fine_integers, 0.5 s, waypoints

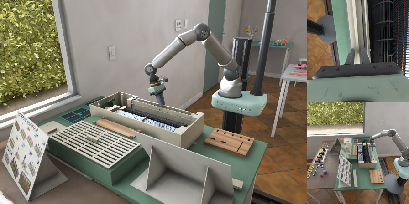R 463 -288 127, -1 35 -94, 100 0 -1, 20. Base. Camera 1522 414 688, -74 -54 -40, -58 82 -2
46331,-28777,12687,-20307,-20200,-3568,1987,0,0,0

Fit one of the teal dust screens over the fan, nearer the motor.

46273,-28807,31831,-20304,-20208,-3566,1987,-2,-16,0
